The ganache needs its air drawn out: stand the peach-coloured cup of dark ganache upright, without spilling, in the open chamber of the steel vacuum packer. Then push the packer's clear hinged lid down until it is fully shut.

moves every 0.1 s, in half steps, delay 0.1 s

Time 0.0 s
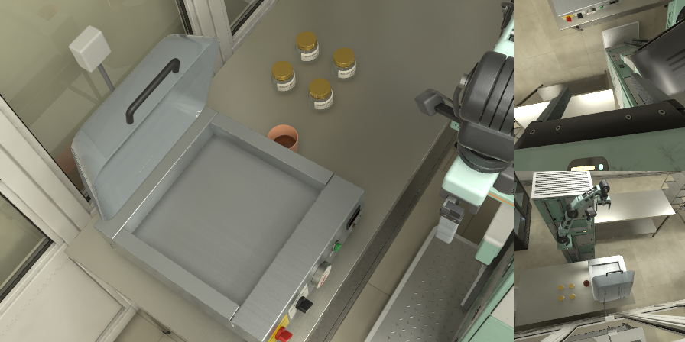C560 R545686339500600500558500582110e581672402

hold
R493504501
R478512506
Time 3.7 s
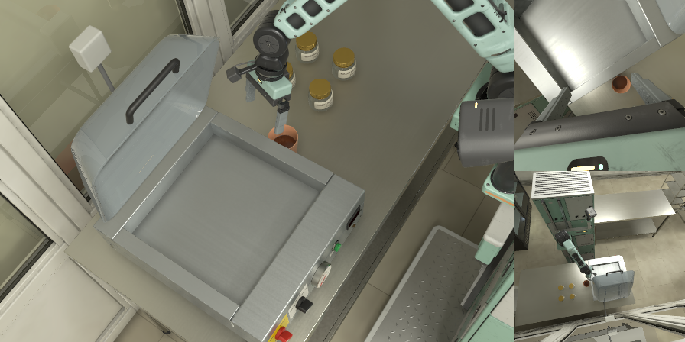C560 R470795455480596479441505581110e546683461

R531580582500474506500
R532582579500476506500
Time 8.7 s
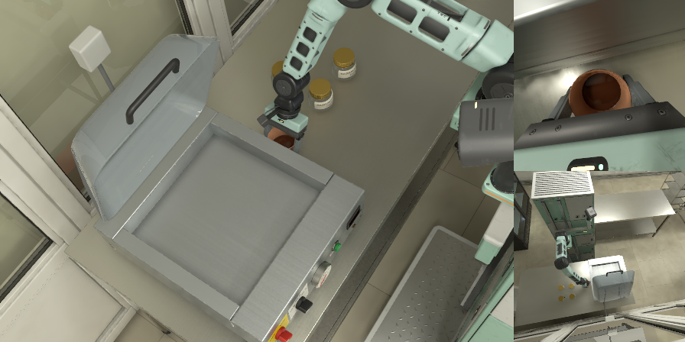C560 R473860469480594472418500558083e526730492

R502460501500500500497
R503444503500500500497
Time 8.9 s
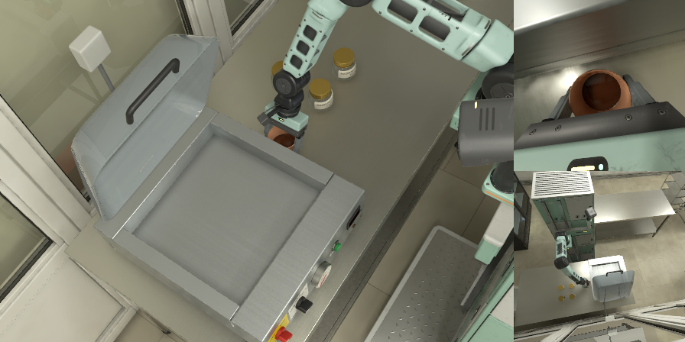C560 R473856469480594472418500558083e527727491

R506434507502500501497
R510430508500500500497
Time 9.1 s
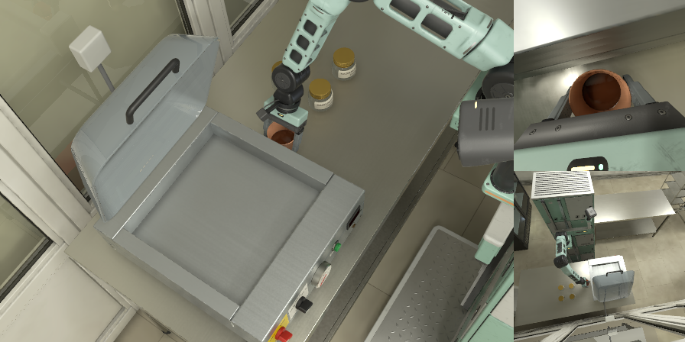C560 R474851470480594472419500558083e529722490

R508436508500500500497
R506450507500500500497
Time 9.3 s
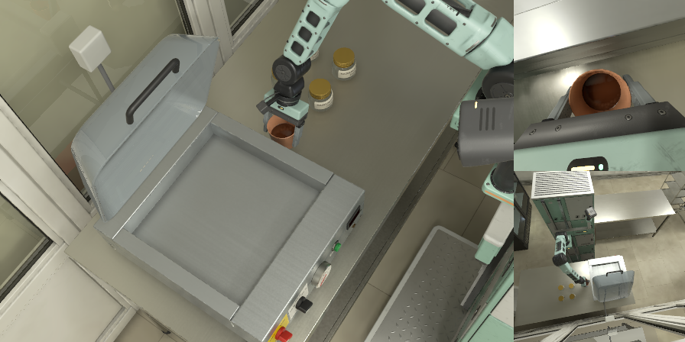C560 R474844471480594472419500558083e531717490

R506466502500500500497
R504482500500500500497
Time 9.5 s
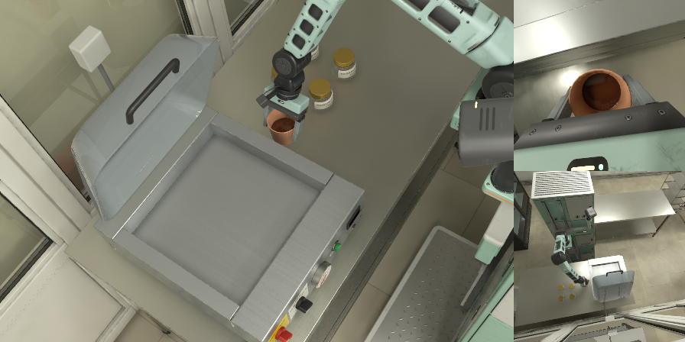C560 R475841471480594472418500558083e533714490

R503492499500500500497
R499496497500500500497
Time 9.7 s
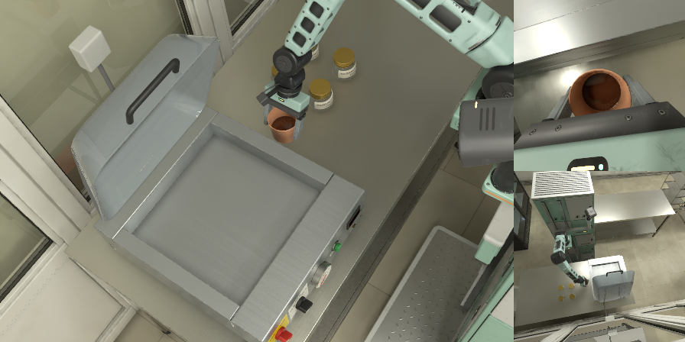C560 R475840472480594472419500558083e533713490

R501498498500500500497
R501496498500500500497
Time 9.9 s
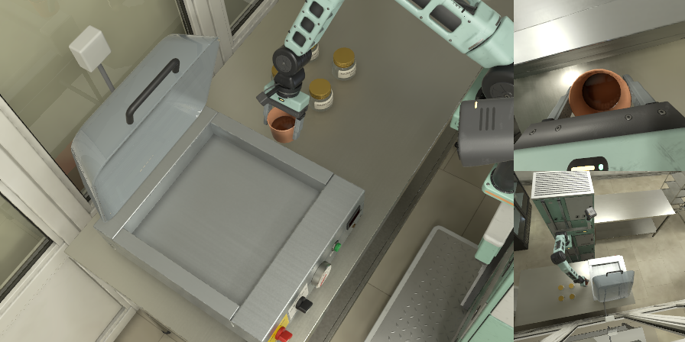C560 R475840471480594472419500558083e533713489

R504484500500500500497
R506466500500500500497
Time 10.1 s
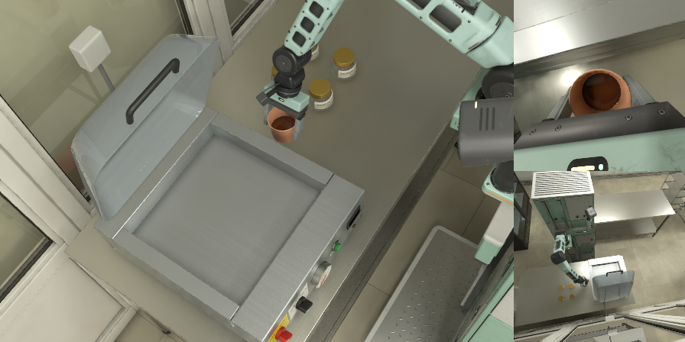C560 R475839472480594472419500558083e533713489

R510442502500502500497
R510424498500506500497
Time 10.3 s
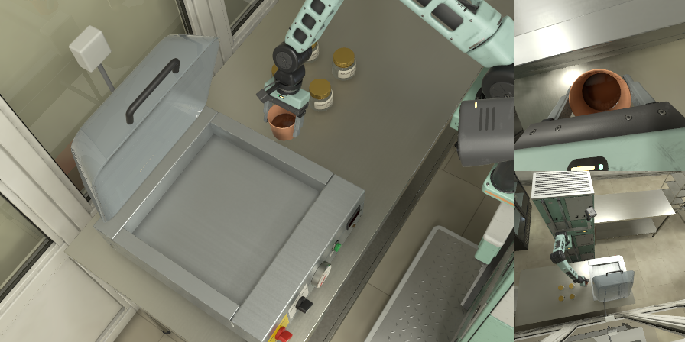C560 R476835472480594472419500558083e536709489

R502408486502512501497
R493402471500514500497
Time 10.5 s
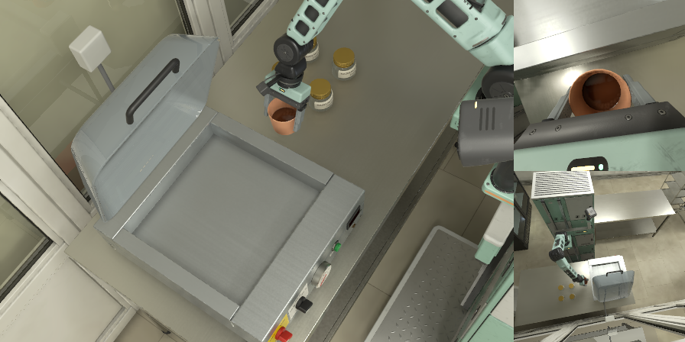C560 R476824470479594474422500562083e539702486

R479408452500516500497
R468422437500518500497
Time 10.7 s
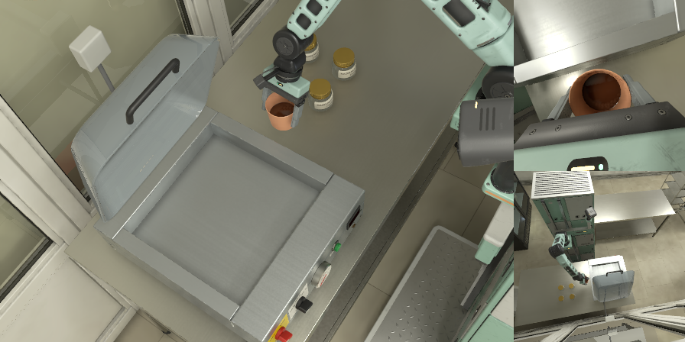C560 R474815466477594475425500566083e541695480

R457440417500520500497
R446458406500522500497
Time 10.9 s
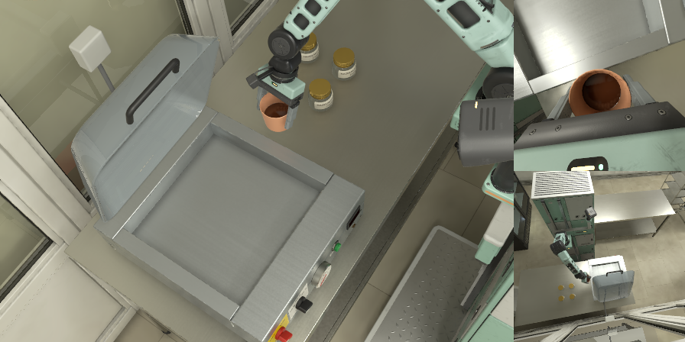C560 R469810458476594476430500572083e541691473

R441480402500522500497e466498405
R437494398500522500497
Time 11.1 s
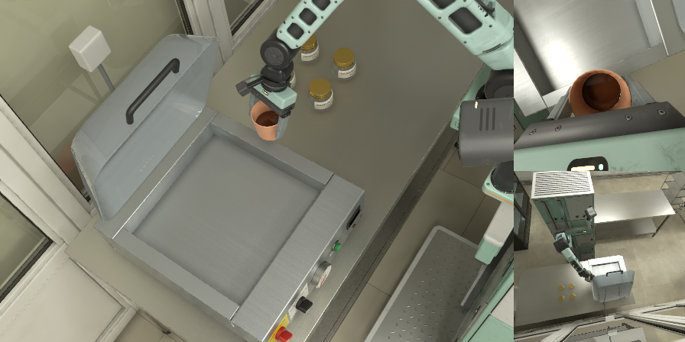C560 R464808450474594478435500576083e538691464

R438512400500522500497
R438526400500522500497
